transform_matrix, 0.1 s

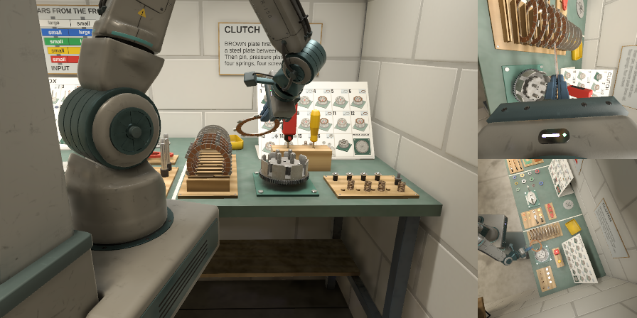R 487 -140 995, 63 47 -62, 56 29 78, 2. Base. Camera -351 -319 1155, 91 27 -31, 29 -96 1
matrix: -0.544 0.558 0.627 0.487 0.835 0.286 0.469 -0.140 0.082 0.779 -0.622 0.995; gripper: 0.002
base: 0.000 0.000 0.000

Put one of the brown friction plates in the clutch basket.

matrix: -0.584 0.426 0.691 0.497 0.810 0.246 0.533 -0.165 0.057 0.871 -0.488 0.971; gripper: 0.000
